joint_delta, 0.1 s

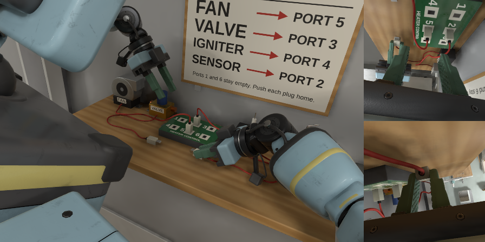R joints 113 41 -87 96 -52 51 -58, 524 -48 35, -8 82 -57, -99 -10 0, 17. L joints 154 40 -118 96 -45 53 137, 562 119 140, 14 -56 -81, 99 14 7, 43. Torso joints 365. Base. Camera 63 -359 433, 67 56 -49, 66 -75 5

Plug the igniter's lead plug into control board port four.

R570488477495524520667483 L470540548524468505318504 B500500500
